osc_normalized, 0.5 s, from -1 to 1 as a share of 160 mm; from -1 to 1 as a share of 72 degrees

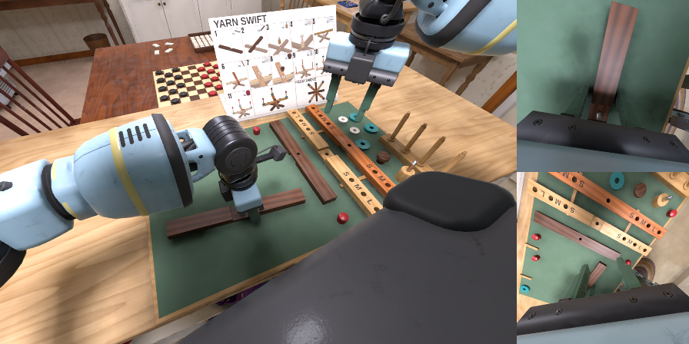R 413 -361 1017, 0 0 -100, -84 -54 0, 49. L 412 -149 828, -4 -15 -99, -97 25 1, 50. Base. Head -30 51. Camera 193 -38 1264, 54 -32 -78, -51 -86 0

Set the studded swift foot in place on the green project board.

[0.000, 0.000, 0.000, 0.000, 0.000, 0.000, 0.11, -0.002, -0.001, -0.002, -0.004, -0.006, 0.000, 0.54, 0.000, 0.000, 0.000, 0.000, 0.000]
